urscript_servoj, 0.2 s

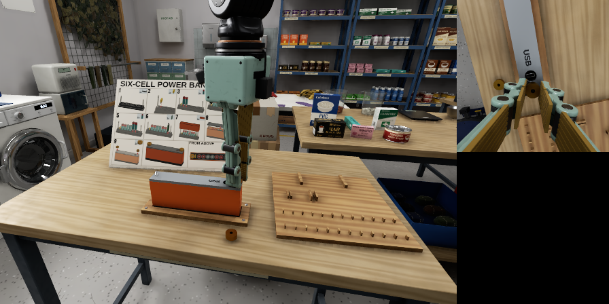R joints 44 49 96 0 36 -27, 619 -577 112, 0 0 -100, -30 -95 0, 22. Torso joints 223. Base. Camera 552 -119 363, 17 -90 -40, -98 -19 1
servoj([0.7752, 0.8477, 1.6751, -0.0004, 0.6238, -0.4682])
rq_move(223)
set_torso([0.223])
set_base([0.000, 0.000, 0.0000])

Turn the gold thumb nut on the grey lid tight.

servoj([0.7759, 0.8476, 1.6753, 0.0025, 0.6234, -0.1210])
rq_move(232)
set_base([0.000, 0.000, -0.0001])
